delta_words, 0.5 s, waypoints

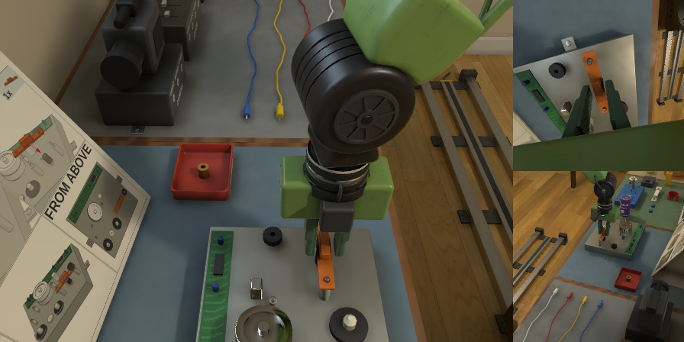R 76 472 329, 0 100 0, 100 0 -3, 24. Base. Camera 540, -1 71 70, 100 1 0

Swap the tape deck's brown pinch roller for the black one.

R left 17 up 23 away 10 ccw 8 open 16 B500500500
